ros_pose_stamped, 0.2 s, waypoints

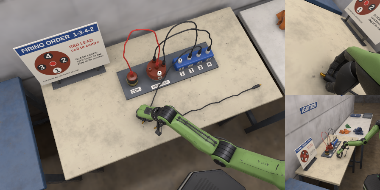R 693 -73 15, -2 0 -100, 98 20 -2, 18, tips 15 30 124, 24 64 125, 6 63 125, -10 40 66. Base. Camera 519 152 1242, 20 -24 -95, -78 -63 0
pose: {position: {x: 0.6925, y: -0.0728, z: 0.0147}, orientation: {x: -0.633, y: -0.774, z: 0.007, w: 0.007}}
gripper: {position: 0.0179}
thumb: {thumb_x: 0.0150, thumb_y: 0.0303, thumb_z: 0.1240}
index: {index_x: 0.0239, index_y: 0.0635, index_z: 0.1253}
middle: {middle_x: 0.0065, middle_y: 0.0629, middle_z: 0.1251}
ring: {ring_x: -0.0099, ring_y: 0.0399, ring_z: 0.0660}
base: {forward: 0.0000, left: 0.0000, turn_left: 0.000}

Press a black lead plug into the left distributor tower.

pose: {position: {x: 0.6904, y: -0.0731, z: 0.0095}, orientation: {x: -0.632, y: -0.775, z: 0.012, w: 0.011}}
gripper: {position: 0.0113}
thumb: {thumb_x: 0.0150, thumb_y: 0.0333, thumb_z: 0.1240}
index: {index_x: 0.0239, index_y: 0.0585, index_z: 0.1253}
middle: {middle_x: 0.0065, middle_y: 0.0579, middle_z: 0.1251}
ring: {ring_x: -0.0099, ring_y: 0.0399, ring_z: 0.0661}
